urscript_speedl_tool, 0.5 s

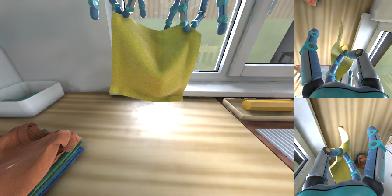R 103 -18 310, -8 100 1, -80 -6 -60, 2, tips 0 -8 120, 75 0 122, 0 7 119, -75 0 122. L -56 -48 315, 0 99 15, -81 -9 58, 1, tips 0 9 120, 75 0 122, 0 -6 119, -75 0 121. Base. Head 0 30. Camera 274, 0 50 87, 100 0 0

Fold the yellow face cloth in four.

speedl(in_tool([-0.001, 0.019, 0.001, -0.29, -0.07, -0.12]), a=5) # right
rq_move(255) # right
set_thumb([0.000, 0.000, 0.000]) # right
set_index([0.000, 0.000, 0.000]) # right
set_middle([0.000, 0.000, 0.000]) # right
set_ring([0.000, 0.000, 0.000]) # right
speedl(in_tool([0.012, -0.006, -0.060, 0.09, 0.12, 0.00]), a=5) # left
rq_move(255) # left
set_thumb([0.000, 0.000, 0.000]) # left
set_index([0.000, 0.000, 0.000]) # left
set_middle([0.000, 0.000, 0.000]) # left
set_ring([0.000, 0.000, 0.000]) # left
set_base([0.000, 0.000, 0.000])
set_head([0.00, 0.00])
